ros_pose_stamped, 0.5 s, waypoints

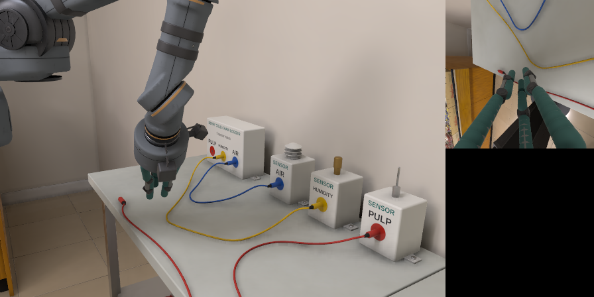R 423 -19 80, 15 60 -79, 77 -57 -29, 22. Base. Camera 133 -790 403, 49 83 -27, 86 -51 1
pose: {position: {x: 0.4234, y: -0.0193, z: 0.0797}, orientation: {x: -0.862, y: -0.388, z: -0.203, w: 0.258}}
gripper: {position: 0.0219}
base: {forward: 0.0000, left: 0.0000, turn_left: 0.000}

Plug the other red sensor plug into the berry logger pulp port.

pose: {position: {x: 0.3833, y: 0.0557, z: 0.0526}, orientation: {x: -0.817, y: -0.469, z: -0.171, w: 0.289}}
base: {forward: 0.0000, left: -0.0001, turn_left: 0.000}
